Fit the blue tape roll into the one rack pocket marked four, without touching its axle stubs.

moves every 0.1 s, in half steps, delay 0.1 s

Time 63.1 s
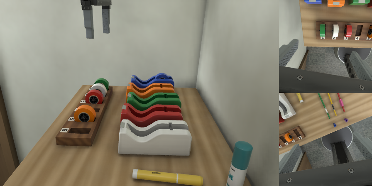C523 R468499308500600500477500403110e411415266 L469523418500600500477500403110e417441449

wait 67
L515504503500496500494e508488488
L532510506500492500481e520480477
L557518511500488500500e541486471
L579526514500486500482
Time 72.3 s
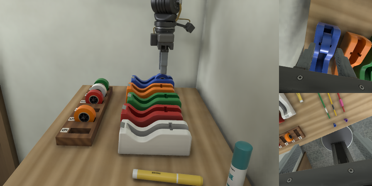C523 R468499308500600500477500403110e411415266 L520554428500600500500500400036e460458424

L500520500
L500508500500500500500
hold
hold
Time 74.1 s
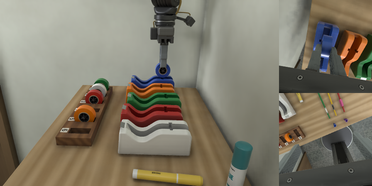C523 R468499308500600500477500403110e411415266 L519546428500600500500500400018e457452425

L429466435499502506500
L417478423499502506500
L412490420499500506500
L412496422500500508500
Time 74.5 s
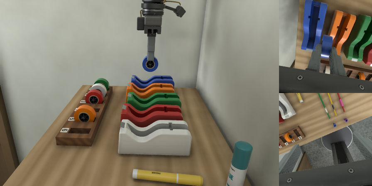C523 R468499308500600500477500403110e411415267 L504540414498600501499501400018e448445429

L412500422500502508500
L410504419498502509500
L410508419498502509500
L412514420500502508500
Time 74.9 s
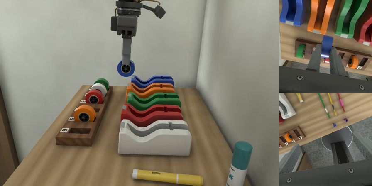C523 R468499308500600500477500403110e411415267 L486540398493600500498500400018e445442431

L419520427500500508500
L432526437500500508500
L452530457497500507500
L473528477497500507500
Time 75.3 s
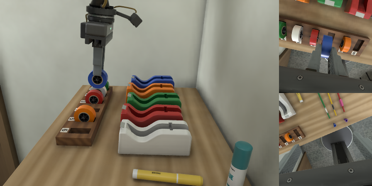C523 R468499308500600500477500403110e411415267 L470544384488599501497501400018e449442427

L488518490499500504500
hold
hold
hold
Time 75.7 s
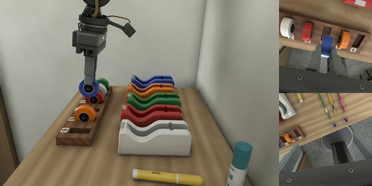C523 R468499308500600500477500403110e411415267 L468548382486599501497500400018e450443426

hold
L500510500
L498524502
L498536502
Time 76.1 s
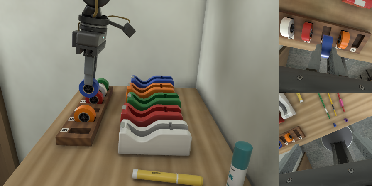C523 R468499308500600500477500403110e411415266 L468548382486599501497500400018e451444426

L500542500500500498500
L500538500
L500530500
L500522498
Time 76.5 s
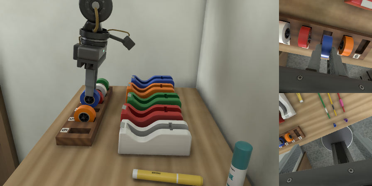C523 R468499308500600500477500403110e411415266 L468556382486599501497500400018e454449425

L500518500
L500514500
L500512500
hold
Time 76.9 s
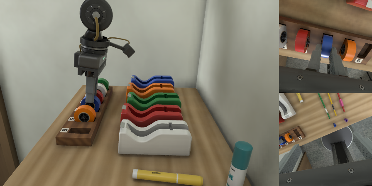C523 R468499308500600500477500403110e411415266 L468561382486599500497500400018e456451425

L500502498
L500500498
hold
hold
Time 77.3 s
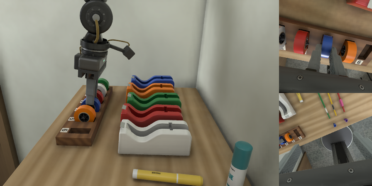C523 R468499308500600500477500403110e411415266 L468562382487599501497500400018e457452424

L500500500500500500518
hold
hold
hold
hold
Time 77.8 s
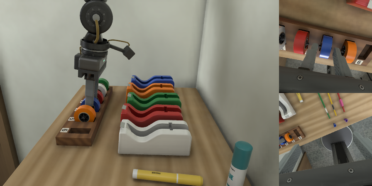C523 R468499308500600500477500403110e411415266 L468562382487599500497500400036e457452424

hold
L498492500
L498476500
L500454500
L500428500
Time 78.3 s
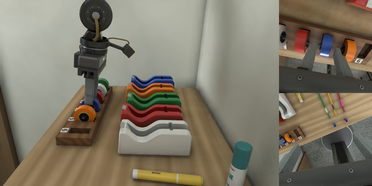C523 R468499308500600500477500403110e411415266 L468558382487599500497500400036e454449425

L500414500
L500412498
L498426498
L500446500
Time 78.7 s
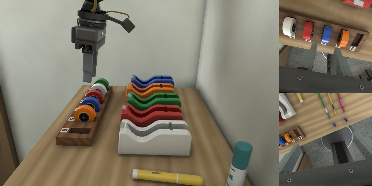C523 R468499308500600500477500403110e411415266 L468541382487599500497500400036e446438426

L500468500
hold
hold
hold
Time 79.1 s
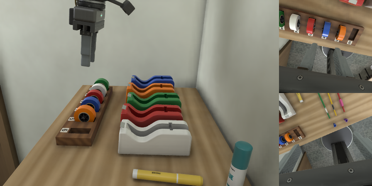C523 R468499308500600500477500403110e411415266 L468535382487599500497500400036e443436426

L500500500
hold
hold
hold
